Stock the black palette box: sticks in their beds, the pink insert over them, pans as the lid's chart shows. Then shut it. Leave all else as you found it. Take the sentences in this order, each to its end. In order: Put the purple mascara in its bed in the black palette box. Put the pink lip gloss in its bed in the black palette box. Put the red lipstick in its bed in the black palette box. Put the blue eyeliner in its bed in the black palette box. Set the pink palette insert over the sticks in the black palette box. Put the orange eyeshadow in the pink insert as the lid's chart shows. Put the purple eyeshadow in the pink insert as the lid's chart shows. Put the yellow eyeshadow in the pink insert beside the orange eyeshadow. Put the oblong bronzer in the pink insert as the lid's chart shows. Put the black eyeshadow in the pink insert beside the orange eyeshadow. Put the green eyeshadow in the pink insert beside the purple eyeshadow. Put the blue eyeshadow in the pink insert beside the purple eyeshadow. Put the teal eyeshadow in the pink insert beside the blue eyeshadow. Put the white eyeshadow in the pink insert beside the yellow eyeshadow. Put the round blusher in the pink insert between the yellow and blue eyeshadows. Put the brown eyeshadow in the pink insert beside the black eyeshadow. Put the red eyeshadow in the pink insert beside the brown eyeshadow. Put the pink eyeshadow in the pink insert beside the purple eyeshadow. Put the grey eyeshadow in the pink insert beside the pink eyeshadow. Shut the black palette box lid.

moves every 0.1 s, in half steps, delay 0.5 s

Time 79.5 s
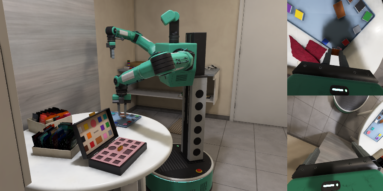C515 R434547725500600500525500403110e482506805 L468623580500600501600500501025e524537517

L515488391499516498500
L510490391499514498500
L506492392498514501500
L502496390498516501500
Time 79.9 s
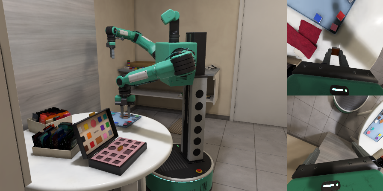C515 R434546725500600500525500403110e482505805 L475619557500600500599500490025e547536509

L499498392500516500500
L492500392499516498500e497496502
L487502393497516499500e488494501
L483504393498514501500e477494501
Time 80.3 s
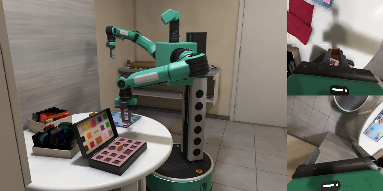C515 R434546725500600500525500403110e482505805 L477617533500600500598500479025e562538507

L479508395498514501500
L475514396498512501500
L472518403498508501500
L474524419497504499500
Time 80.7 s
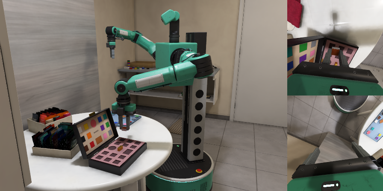C515 R434547725500600500525500403110e482505805 L476618509501600501594500467025e566539507

L479526437497502499500
L485524464498502501500
L494520485
L499512498
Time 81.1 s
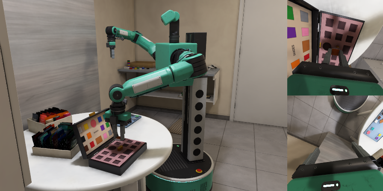C515 R434546725500600500525500403110e482506805 L472621486500600501591500459025e559538508

L501508502
hold
hold
hold
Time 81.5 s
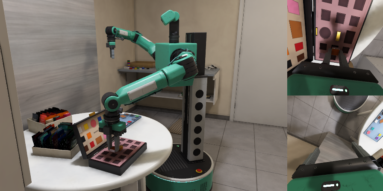C515 R434546725500600500525500403110e482506805 L468626474500600500590500457025e549541509

hold
hold
L502496503
L501494504
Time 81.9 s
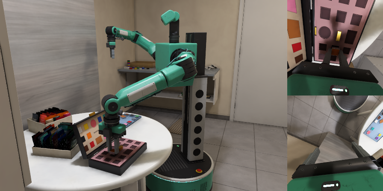C515 R434546725500600500525500403110e482506805 L468628474500600500590500457025e548542509

hold
hold
hold
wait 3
L501508502
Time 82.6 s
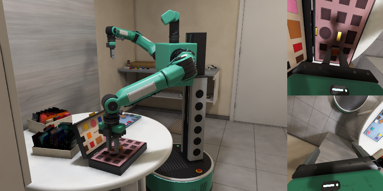C515 R434546725500600500525500403110e482506805 L467628474500600500590500457025e548541509

L501516502
L501514502
L501510502
L501506502
L501502502
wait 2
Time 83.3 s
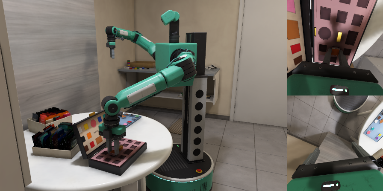C515 R434546725500600500525500403110e482506805 L467630474500600500590500457025e547542509

hold
hold
hold
L501498502500500500510
L501498502500500500507
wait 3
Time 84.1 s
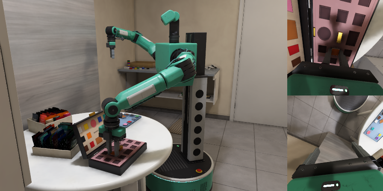C515 R434546725500600500525500403110e482506805 L467632474500600500590500457025e547543509

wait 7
L501488502
L501478502
L503468505
L507462514500498500500
L517460539500496500500e531480496
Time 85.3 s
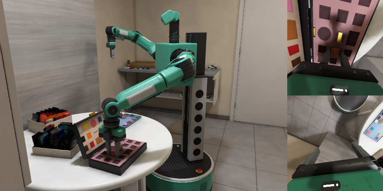C515 R434546725500600500525500403110e482506805 L467632474500600500590500457032e547543509

L525462565500492500504
L530462586500484500500
L530462601500476500500
L524464607500468500500
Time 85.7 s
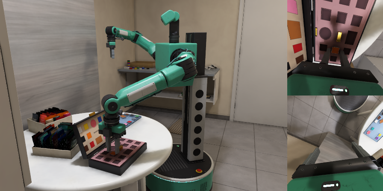C515 R434546725500600500525500403110e482506805 L468627475500600500590500457032e548542509

L519470610502462499500
L512474610503460501500
L506478612503460501500e498488501
L498482615502462499500
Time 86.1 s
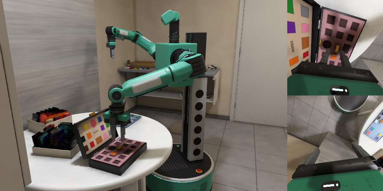C515 R434546725500600500525500403110e482506805 L472619490500600500594500465036e558538508

L490486616500462500500
L483494613500462500500
L475496612503462501500
L467500607503460501500e419484512
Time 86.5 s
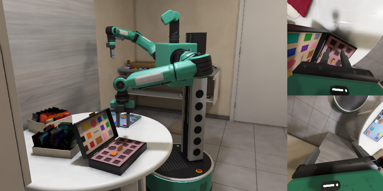C515 R434546725500600500525500403110e482506805 L476613513500600500600500492036e566538507

L461506606500460500500e409482516
L455510604500462500500e398486524
L449514600503462501500e393494532
L444518596501460502500e395494538
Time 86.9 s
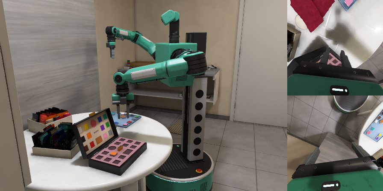C515 R434546725500600500525500403110e482505805 L473611537500600499598500521036e560536508

L441520591501462502500
L436522590501462502500
L433524587501462502500
L431528583501460502500
